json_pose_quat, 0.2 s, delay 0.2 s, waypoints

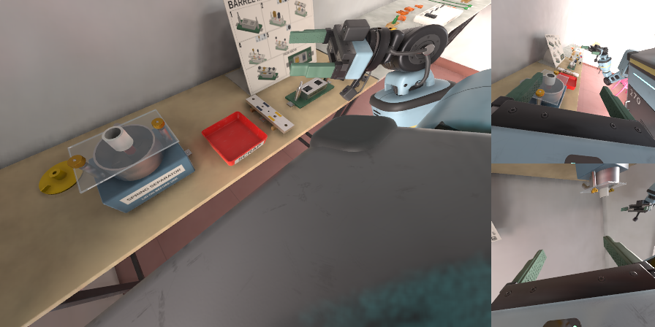R 405 -357 272, 72 69 -7, -69 72 -4, 110. L 460 199 274, 9 -99 -7, -99 -10 7, 110. Base. Head -40 59. Camera 189 -44 440, 40 -33 -86, -64 -77 0
{"right": {"position": [0.405, -0.357, 0.272], "rotation": [0.638, -0.283, 0.674, 0.241], "gripper": 0.110}, "left": {"position": [0.460, 0.199, 0.274], "rotation": [0.477, 0.557, -0.473, 0.488], "gripper": 0.110}, "base": [0.000, 0.000, 0.000], "head": [-0.694, 1.027]}

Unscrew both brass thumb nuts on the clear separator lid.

{"right": {"position": [0.406, -0.356, 0.272]}, "left": {"position": [0.460, 0.200, 0.273], "rotation": [0.477, 0.559, -0.472, 0.488]}, "base": [-0.040, -0.035, 0.010]}
